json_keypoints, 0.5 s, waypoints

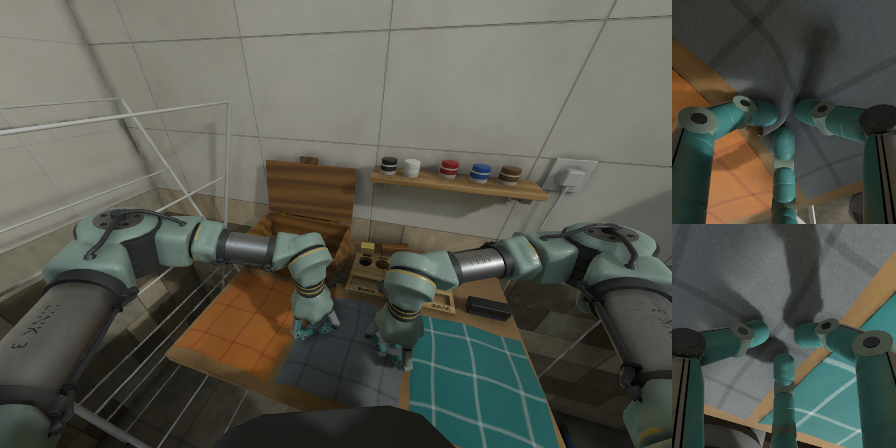R 374 -148 12, 0 0 -100, -33 -94 0, 23, tips 0 -22 143, 15 9 142, -16 9 142. L 438 29 12, 0 0 -100, -34 -94 0, 16, tips 0 19 142, 13 -7 140, -13 -8 140. Base. Head -3 33. Camera 116 -6 532, 83 -5 -55, -6 -100 0
{"right": {"points": [373.9, -148.1, 132.5, 380.8, -128.1, 12.4, 366.5, -168.3, 12.5], "thumb": [0.0, -22.2, 143.3], "index": [15.1, 9.0, 141.7], "middle": [-15.6, 9.1, 141.8]}, "left": {"points": [438.1, 29.2, 131.9, 432.0, 11.8, 11.9, 444.3, 46.1, 11.8], "thumb": [0.0, 19.1, 141.9], "index": [12.8, -7.2, 140.2], "middle": [-12.9, -7.5, 140.0]}, "base": [0.0, 0.0, 0.000], "head": [-0.058, 0.579]}

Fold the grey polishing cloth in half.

{"right": {"points": [373.9, -145.6, 129.8, 382.2, -121.7, 9.8, 365.1, -169.0, 9.8], "thumb": [0.0, -23.9, 144.9], "index": [17.3, 9.6, 144.0], "middle": [-17.3, 10.2, 144.0]}, "left": {"points": [436.9, 26.1, 129.9, 425.6, -3.8, 9.9, 447.3, 56.8, 10.0], "thumb": [0.0, 30.1, 146.8], "index": [26.1, -15.3, 147.1], "middle": [-25.3, -14.7, 147.1]}, "base": [0.1, -0.2, 0.000]}
